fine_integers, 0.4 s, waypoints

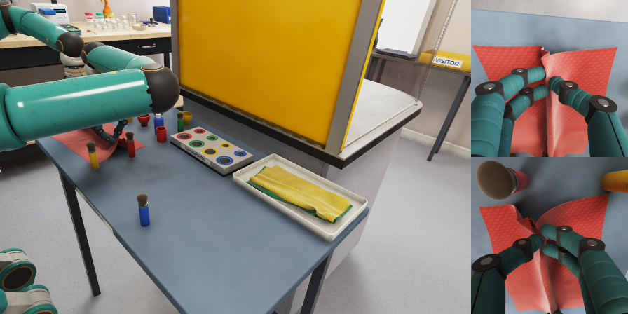R 420 -43 47, 0 -1 -100, -100 1 0, 0, tips 0 -16 144, 12 -2 146, -12 -1 144. L 422 133 45, -1 0 -100, 100 0 -1, 1, tips 0 8 145, 12 -13 146, -12 -7 146. Base. Camera 82 -841 470, 65 57 -50, 69 -72 7
42018,-4315,4740,22085,-22235,13,0,0,-1553,14433,1152,-154,14615,-1151,-114,14428,42193,13265,4461,-22154,-22203,149,68,0,757,14482,1152,-1296,14581,-1151,-745,14615,0,0,0

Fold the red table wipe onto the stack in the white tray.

42018,-4318,4587,22088,-22237,12,0,0,-1253,14300,1152,-566,14416,-1151,-179,14363,41872,13241,4369,-22247,-22109,151,1947,0,1965,14535,1151,-1904,14649,-1152,-1842,14631,0,-10,0
